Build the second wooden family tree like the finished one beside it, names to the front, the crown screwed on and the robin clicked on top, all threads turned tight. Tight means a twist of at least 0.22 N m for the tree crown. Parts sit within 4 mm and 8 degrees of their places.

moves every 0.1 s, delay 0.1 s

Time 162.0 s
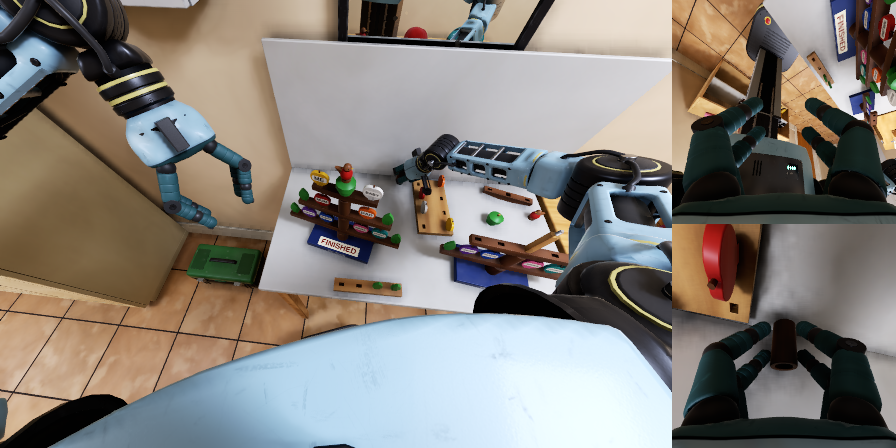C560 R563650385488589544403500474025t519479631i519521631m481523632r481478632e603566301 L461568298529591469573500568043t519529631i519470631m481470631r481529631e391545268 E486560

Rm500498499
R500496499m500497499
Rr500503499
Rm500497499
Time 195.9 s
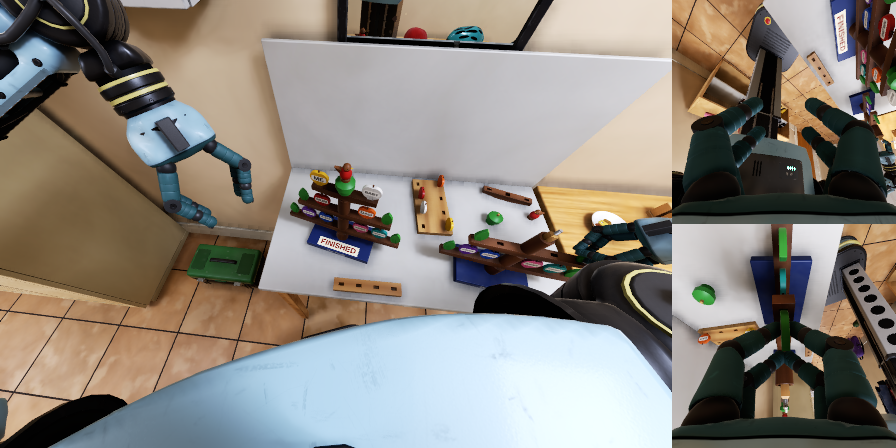C560 R640616298451587509476497403001t519492630i519510631m481505630r481495630e624541236 L461569299529591469573500568043t519529631i519470631m481470631r481529631e391545268 E486560

Rt500499500i500501500m500501500r500499500
Rt500497500i500503500m500503500r500497500
Rt500495500i500504500m500505500r500495500
Rt500491500i500507499m500508500r500491500
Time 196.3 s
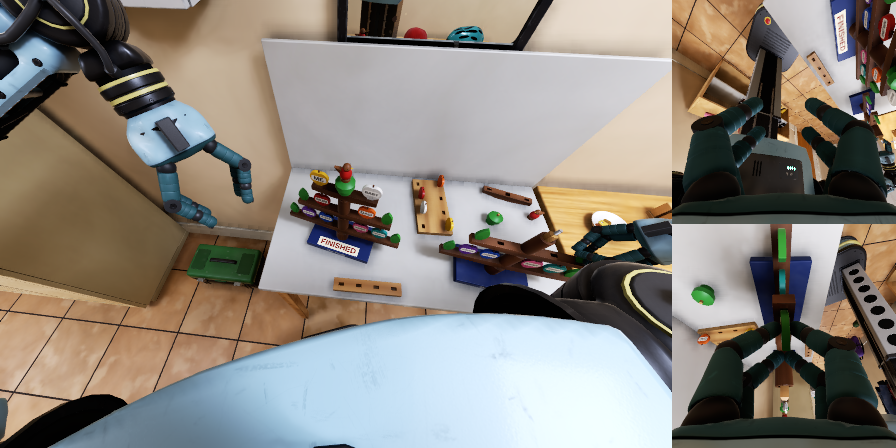C560 R640617298451587509476497403007t519490630i519513631m481508630r481493630e624541236 L461569299529591469573500568043t519529631i519470631m481470631r481529631e391545268 E486560

Rt500493501i500505500m500508501r500491501
R500499499t500496501i500503500m500506501
R500498499m500504501
R499495499r500498500
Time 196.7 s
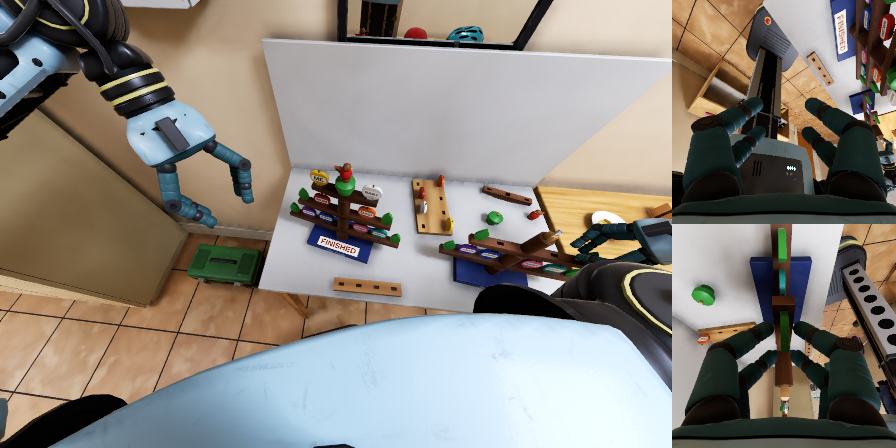C560 R640617298451587509476497403019t519482631i519518631m481516631r481484631e624541236 L461569299529591469573500568043t519529631i519470631m481470631r481529631e391545268 E486560

R499490499
R499482499
R499475499
R497472503500498499500
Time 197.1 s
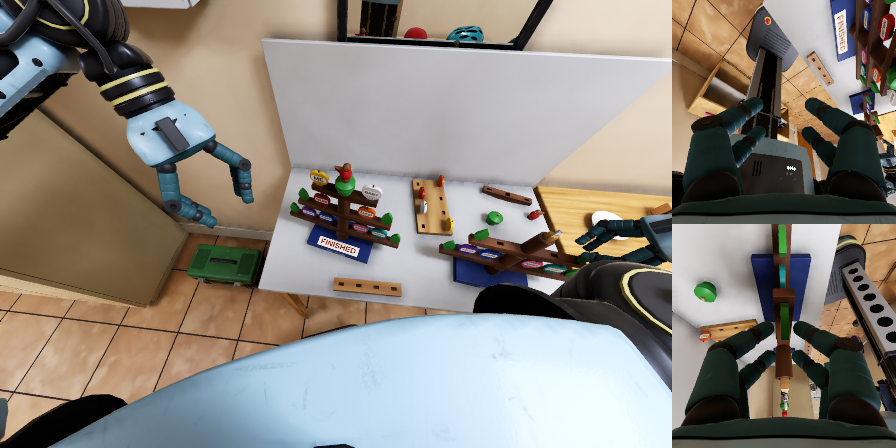C560 R640611298451587509476497403019t519482631i519518631m481517631r481483631e623539235 L461569299529591469573500568043t519529631i519470631m481470631r481529631e391545268 E486560

R494472508500495498500m500501500r500499500
R489480518500489496500
R483491528500484493500e505502520
R477504539500477490500e507506531
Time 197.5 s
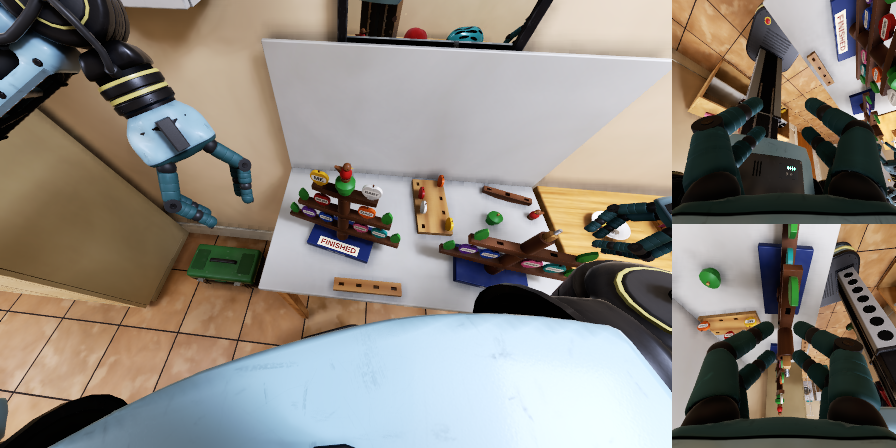C560 R638604303454589505485498401019t519482631i519518631m481518631r481482631e623537236 L461569299529591469573500568043t519529631i519470631m481470631r481529631e391545269 E486560

R472513546501473489500e508510542
R468518550501471488500e506512547
R466521550502471488500e503515547
R463523547504471489500
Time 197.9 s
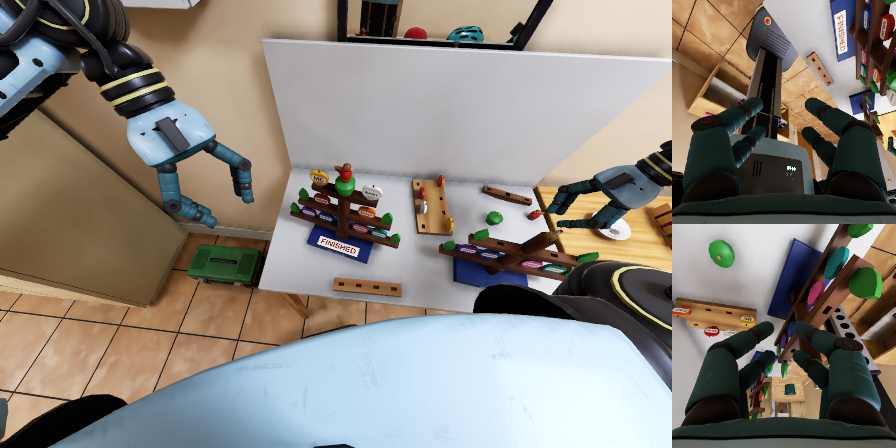C560 R627610321469595490522497403019t519482631i519518631m481518631r481482631e626542253 L461569299529591469573500568043t519529631i519470631m481470631r481529631e391545268 E486560

R460524544505471490500
R458524542505471491500
R456524540506471492500
R455525539507471493500
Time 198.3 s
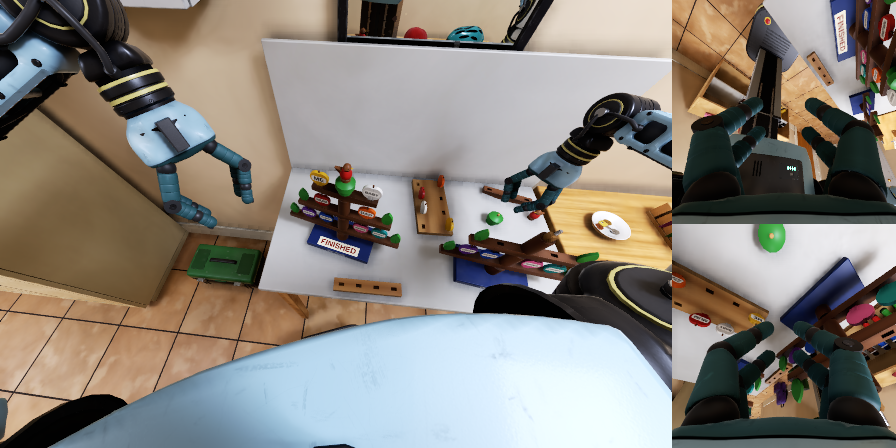C560 R615618336483598487552497415019t519482631i519518631m481518631r481482631e625546266 L461569298529591469573500568043t519529631i519470631m481470631r481529631e391545268 E486560

R455525539508470493500
R455525538510470493500
R455525538511469493500
R455526537513469494500
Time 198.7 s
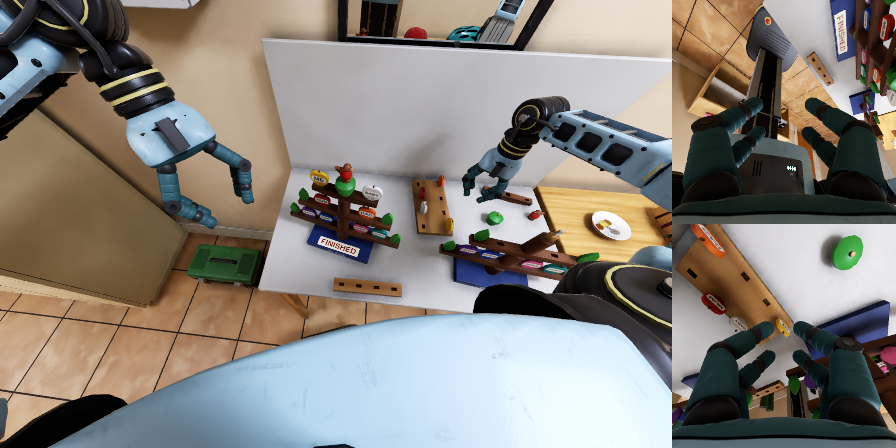C560 R599627350496600492580499440019t519482631i519518631m481518631r481482631e620554280 L461569298529591469573500568043t519529631i519470631m481470631r481529631e391545268 E486560

R456527536514469495500
R459528533514471496500
R464528530513474497500
R472526523511479498500
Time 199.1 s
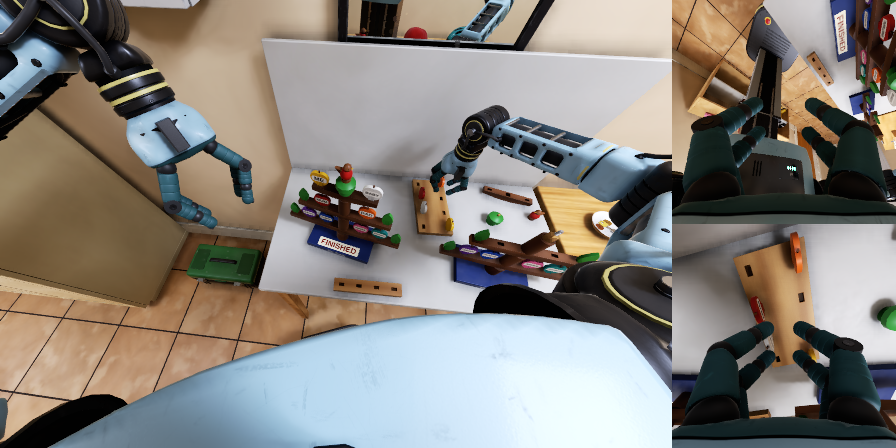C560 R584638364502600507596500474019t519482631i519518631m481518631r481482631e614561291 L461569298529591469573500568043t519529631i519470631m481470631r481529631e391545268 E486560

R479523517509484499500
R488516509506491499500
R495510504
R500505500e498500502
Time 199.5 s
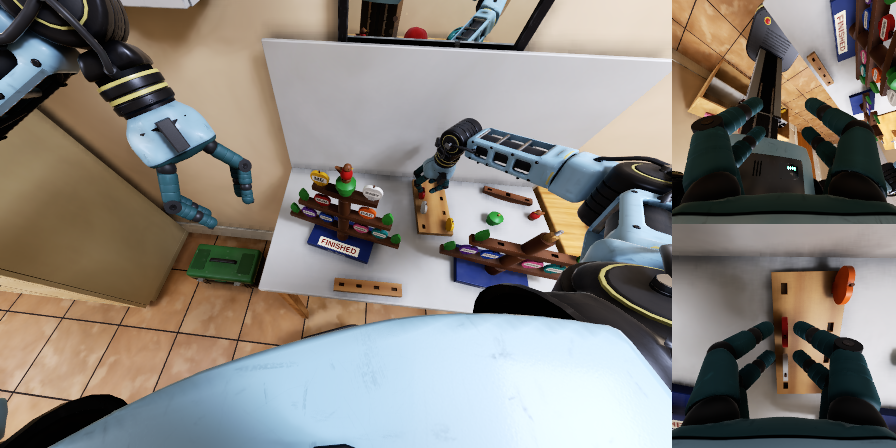C560 R576646370502599517600500492019t519482631i519518631m481518631r481482631e608566296 L461569298529591469573500568043t519529631i519470631m481470631r481529631e391545268 E486560

Re499498502
hold
R500499499500499500500
hold
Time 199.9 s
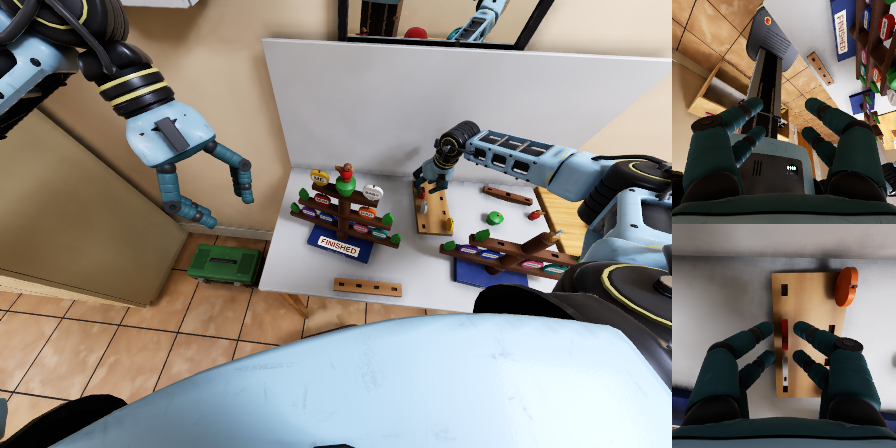C560 R576646370502598517600500492019t519482631i519518631m481518631r481482631e608565296 L461568298529591469573500568043t519529631i519470631m481470631r481529631e391545268 E486560

hold
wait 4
R500502498
R500505499
R500510499
